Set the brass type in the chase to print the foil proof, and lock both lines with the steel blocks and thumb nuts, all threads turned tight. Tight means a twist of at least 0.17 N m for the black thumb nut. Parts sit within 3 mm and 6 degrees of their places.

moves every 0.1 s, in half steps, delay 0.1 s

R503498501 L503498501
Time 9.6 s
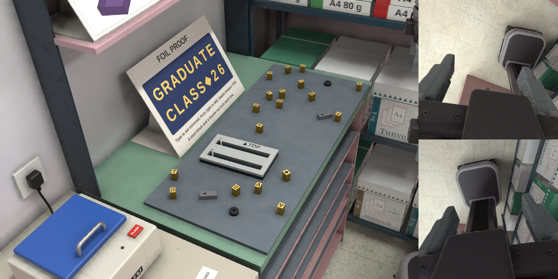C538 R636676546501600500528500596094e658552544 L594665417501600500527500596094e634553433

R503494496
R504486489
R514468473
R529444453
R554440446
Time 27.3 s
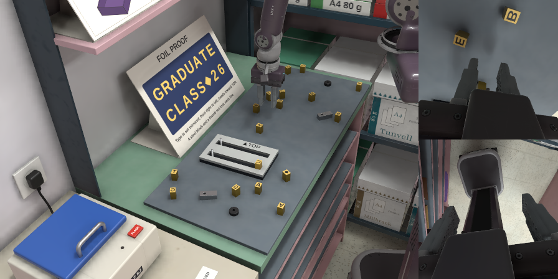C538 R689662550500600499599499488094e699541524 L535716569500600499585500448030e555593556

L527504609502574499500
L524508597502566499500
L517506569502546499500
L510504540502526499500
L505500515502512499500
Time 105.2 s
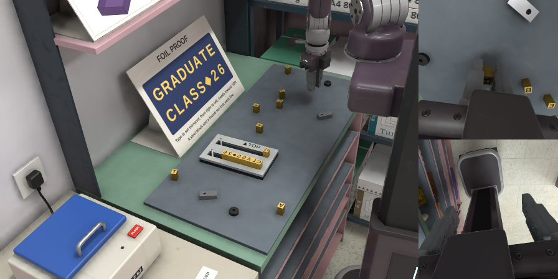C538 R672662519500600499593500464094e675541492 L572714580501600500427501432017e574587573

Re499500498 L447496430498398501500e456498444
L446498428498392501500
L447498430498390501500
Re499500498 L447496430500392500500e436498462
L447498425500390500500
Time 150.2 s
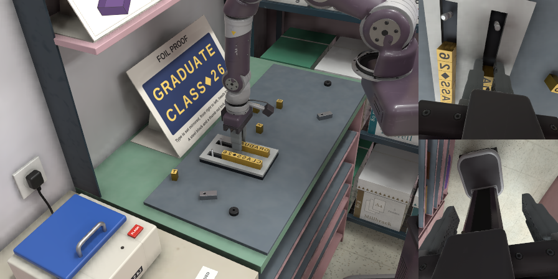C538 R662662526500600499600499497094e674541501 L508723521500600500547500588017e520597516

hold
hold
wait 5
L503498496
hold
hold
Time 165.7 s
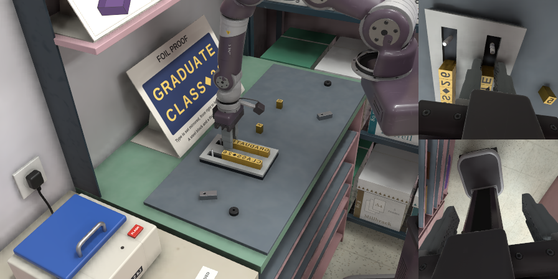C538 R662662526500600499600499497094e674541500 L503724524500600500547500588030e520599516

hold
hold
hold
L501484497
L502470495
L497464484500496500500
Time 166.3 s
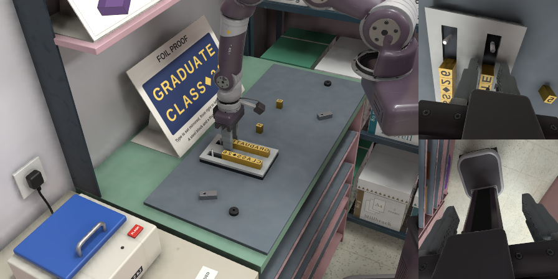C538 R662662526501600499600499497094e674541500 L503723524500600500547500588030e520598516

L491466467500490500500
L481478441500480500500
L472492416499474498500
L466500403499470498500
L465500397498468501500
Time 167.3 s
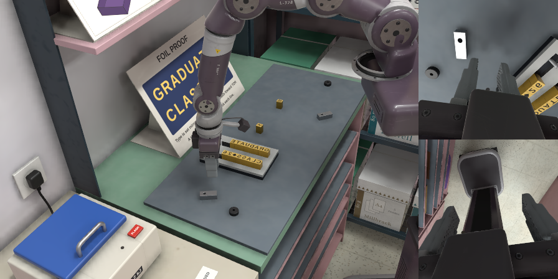C538 R662662525500600499600500497094e674541500 L487717483500600500504500600030e513595482

L488506466498490501500
L496502486498496501500
hold
hold
hold
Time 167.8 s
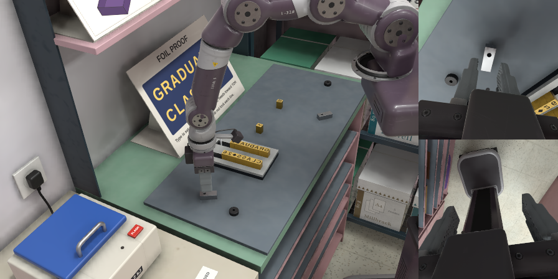C538 R662662525500600499600500497094e674541500 L485718477500600500497500600030e513597479

L503512501
L504526500500502500500
L504532500
L502530499
L503524501
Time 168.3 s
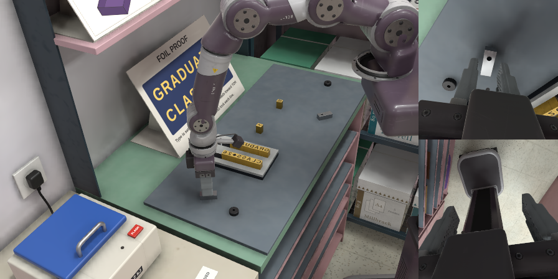C538 R662662525500600499600500497094e674541500 L485724477500600500497500600030e512603479

L501512502
L502504499
L502500499
hold
L501498502500500500470
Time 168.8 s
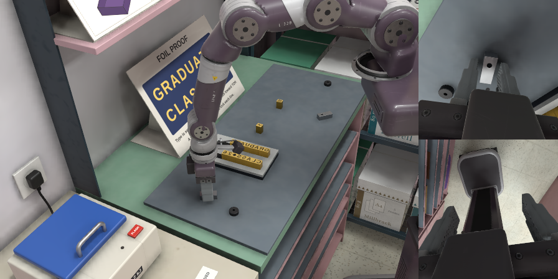C538 R662662525500600499600500497094e674541500 L485727477500600500497500600030e512605479

hold
hold
hold
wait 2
L502482499
L503464501
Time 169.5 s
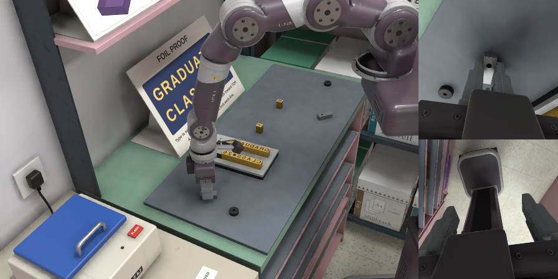C538 R662662525501600499600499497094e674541500 L485727477500600500498500600018e512604479

L504444503
L504432509500504500500
L511448532500510500500
L517476560500518500500
L521492587500524500500
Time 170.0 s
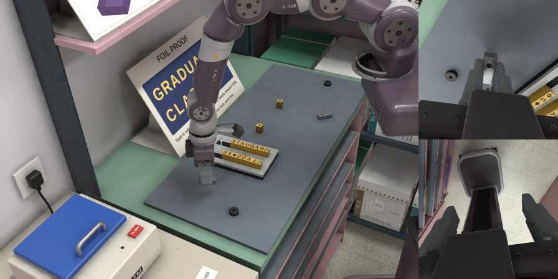C538 R662662525501600499600499497094e674541500 L486714480499600500501500600018e514593481

L524498602502528499500
L526498607502530499500
L527498609502532499500
L527498609502532499500
L527500604502530499500
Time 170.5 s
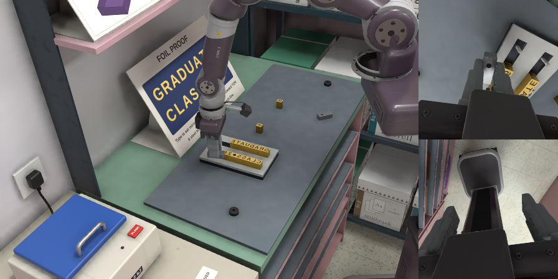C538 R662662526501600499600499497094e674541500 L493714509500600499530501595018e518591505

L522504589502526499500
L517508569502520499500
L510506540
L506504513501504502500
hold
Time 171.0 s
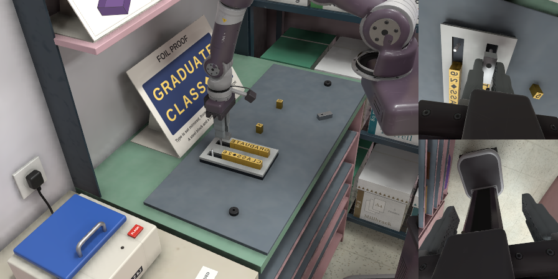C538 R662662526501600499600499497094e674541500 L497715527500600500546500589018e521593516

L502498499
L502498499
hold
hold
L502502499
L502506499
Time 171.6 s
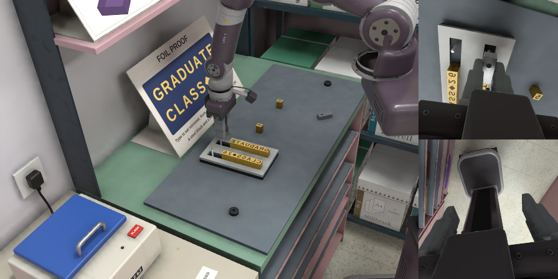C538 R662662526500600499600499497094e674541500 L497716527499600500547500588018e522594516

L502508499
L502508499
L504510498
L504510498
L501508497
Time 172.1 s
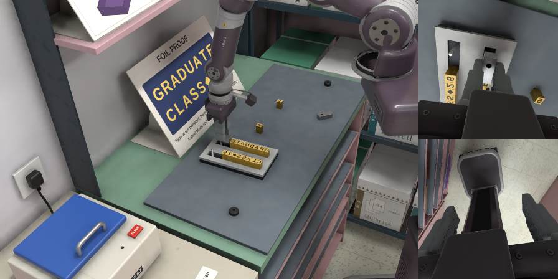C538 R662662526500600499600499497094e674541500 L497719527499600500547500589018e521597516

L501508497
L501508497
L501508497
L502506499
L503502501500500500500
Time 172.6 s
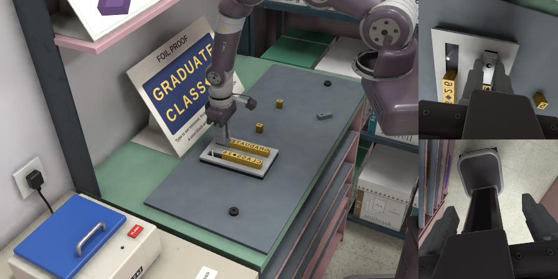C538 R662662526500600499600500497094e674541500 L497722527499600500547500588018e520599516

L505500502
L506502504
L504502503
L503504501
L502508499
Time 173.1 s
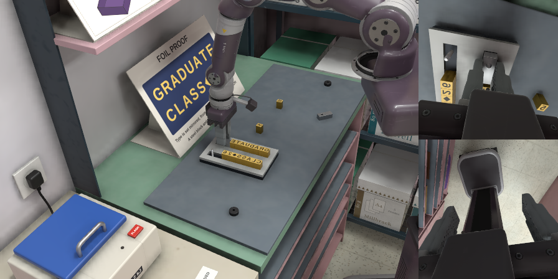C538 R662662525501600499600499497094e674541500 L497723527499600500547501589018e520600517

L502506499
hold
hold
L502500499500500500512
hold
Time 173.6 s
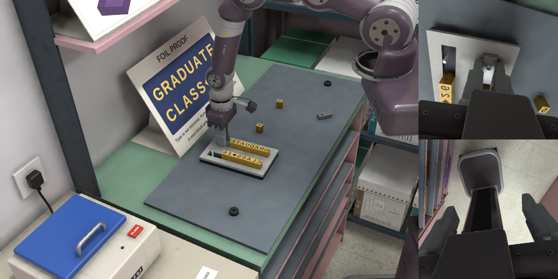C538 R662662526500600499600500497094e674541500 L497724527500600500547500588019e520601517

hold
hold
hold
hold
L502482499
L504468500
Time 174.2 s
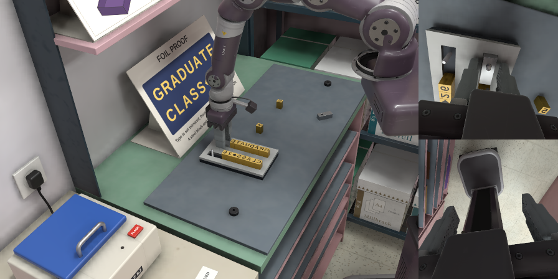C538 R662662526501600499600499497094e674541500 L497723527500600500547500588030e520600517

L518462505500496500500
L536464512500492500500
L567476526500482500500
L598490538502474499500
L612498545502472499500
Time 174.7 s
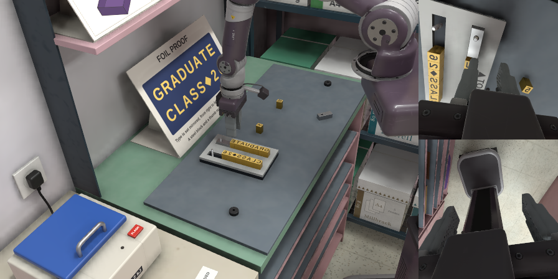C538 R662662526501600499600499497094e674542500 L511716533499600500535500594030e527591523

L617500547499472498500
L620500547499470498500
Re498500501 L619498546500470500500e589498549
Re496500502 L617498547500470500500e608502533
Re496500502 L618498548500468500500e614504526
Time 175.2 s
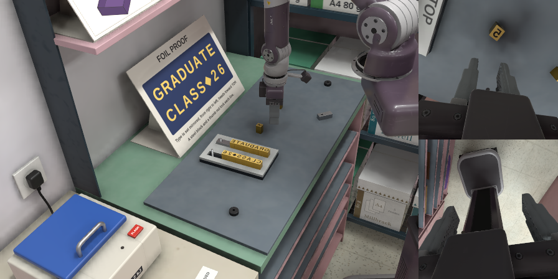C538 R662662526501600499600499497094e674541501 L540717544500600500511500599030e542589536

Re497500504 L616496549500470500500e612502522
Re497500504 L617498551499470498500e612504518
Re497500504 L610502550499470498500e605510508
Re497500504 L601506545500474500500e597514503
L572506530500482500500
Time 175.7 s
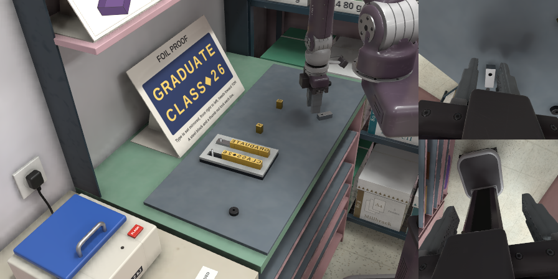C538 R662662526501600499600499497094e674541501 L573718557499600500481500598030e576592544

L543504515502490499500
L520502506502496499500
hold
hold
hold
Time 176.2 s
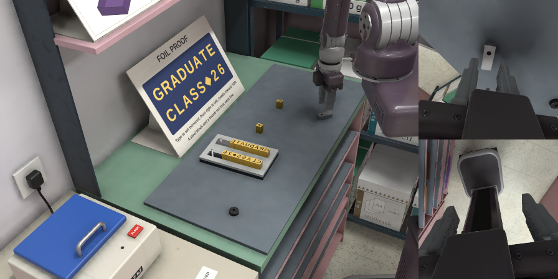C538 R662662526500600499600500497094e674541502 L578718559499600500476500597030e581593545

hold
hold
hold
L499498498
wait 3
L499512498500496500500
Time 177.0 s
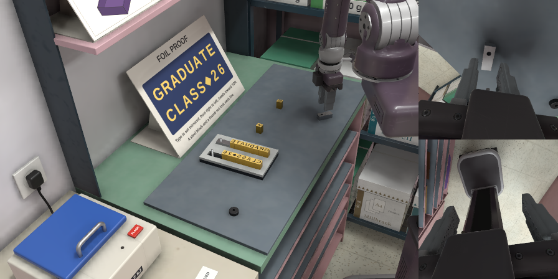C538 R662662526500600499600500497094e674541502 L578718559500600500476500597030e581593545

L498526496500494500500
L498532496500496500500
L499532498
L500522500
L501512497
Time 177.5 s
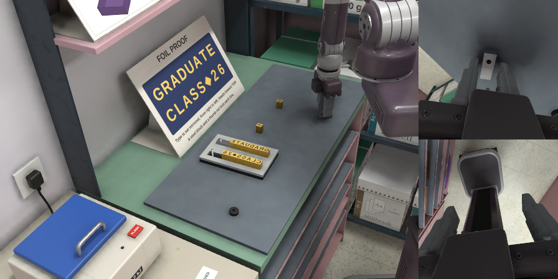C538 R662662526500600499600500497094e674541501 L578725559500600499473500596030e580599547

L501504497
hold
hold
L501498497500500500470
hold
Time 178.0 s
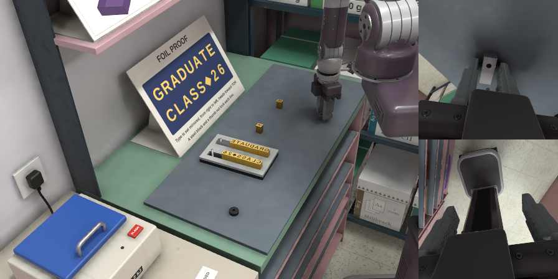C538 R662662526500600499600500497094e674541502 L578727559500600500473500596030e580601547

hold
hold
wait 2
L502484499
L501466497
L498444496
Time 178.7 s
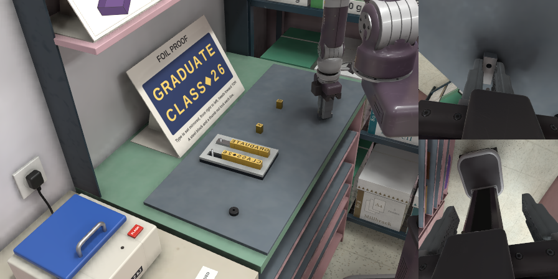C538 R662662526500600499600500497094e674541502 L578725559500600500473500596018e580598546

L490432494500502500500
L467450482500508500500
L440476466500514500500
L412492453498520501500
L393498447498526501500
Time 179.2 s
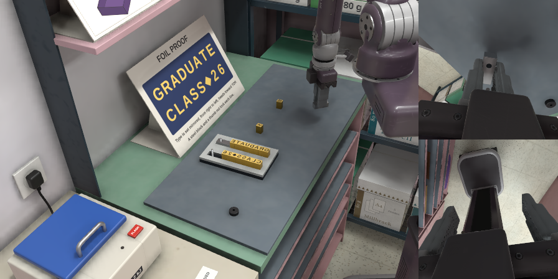C538 R662662526500600499600500497094e674541502 L569713554500600500481500598018e570587541

L389498444498528501500
L389498442500528500500e407500453
Re502502495 L388496445500528500500e410502445
L388496445498526501500e414502443
Re503502496 L389496444500526500500e427504435
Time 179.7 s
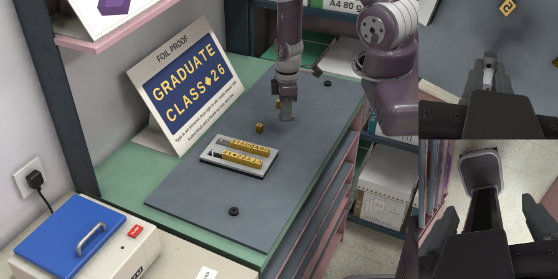C538 R662662526500600499600500497094e674541502 L542714541500600500505500600018e548587534

Re499502498 L386496445501528502500e435508427
L387496443501528502500
L388496440499528503500
L390498441499528503500
L393500442498526501500
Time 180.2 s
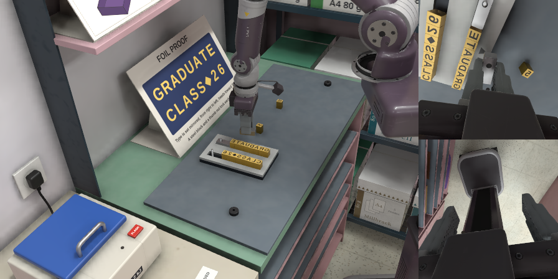C538 R662662526500600499600500497094e674541501 L509714524501600501532499595018e527590513

L410504450498522501500
L433508461499518503500
L461506479
L485502492499504503500
L498500496
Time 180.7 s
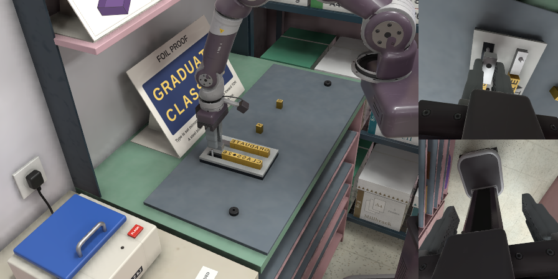C538 R662662525500600499600500497094e674541501 L491716515500600501547499589018e521596505

hold
hold
hold
L502500499
L503504501
L503508501
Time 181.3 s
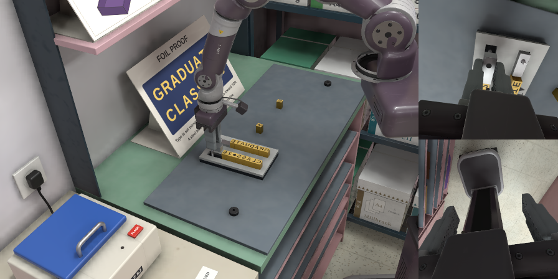C538 R662662526501600499600499497094e674541501 L490716515500600500547500588018e520596505

L503510501
L502510499
L500508500
L500508500
L502508499
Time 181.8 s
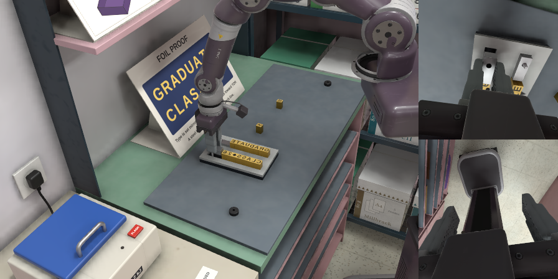C538 R662662526500600499600499497094e674541501 L490719515500600500547500588018e520599506

L503508496
L501508497
L501508497
L502504499
L503502501
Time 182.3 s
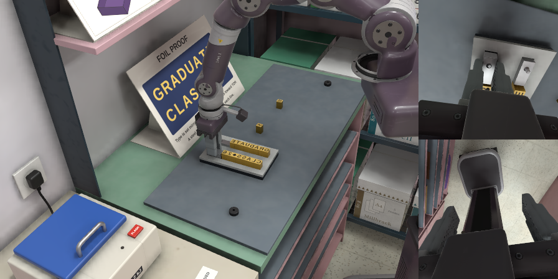C538 R662662526500600499600500497094e674541501 L490722515500600500547500588018e519602506

L504502503
L504502505
L504506503
L503508501
L504506498
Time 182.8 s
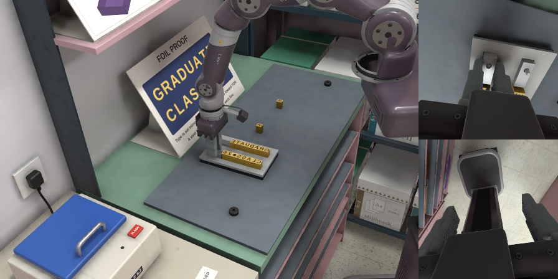C538 R662662526501600499600499497094e674541501 L490723515500600500547500588018e519603506

L504502498
hold
hold
hold
L502500499500500500512
hold
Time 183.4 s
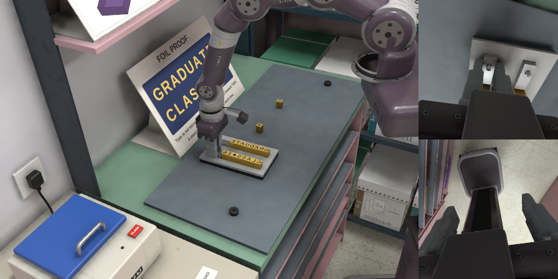C538 R662662526500600499600499497094e674541501 L490724515500600500547500588018e519603506

hold
hold
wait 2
L502482499
L503468496500498500500
L506462484500486500500
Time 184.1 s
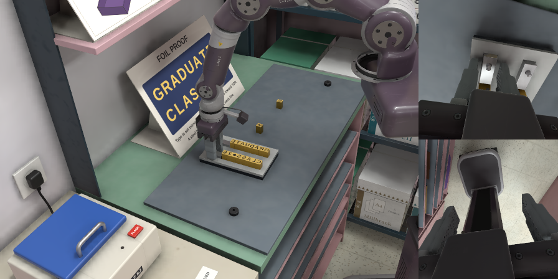C538 R662662526501600499600499497094e674541501 L490722515500600500547500588030e520600506

L509464467500472500507
L516476435500446500500
L522492406500422500500
L524498391500408500500
L524500387500404500500
